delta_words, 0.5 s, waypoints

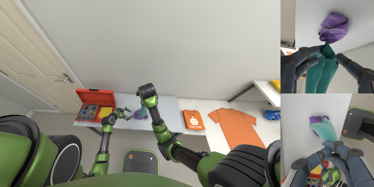R 20 610 366, 0 100 0, 22 0 -98, 0, tips 0 1 144, 12 5 148, -12 -3 144. L -89 794 351, 70 68 24, -32 0 95, 32, tips 0 25 145, 12 -24 147, -12 -24 147. Base. Camera 951, 0 81 59, 100 0 0

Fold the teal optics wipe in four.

R right 2 near 1 tipaway 0t500526482i500473485m500482489 L right 2 tipaway 0 open 1i500500500m500500500
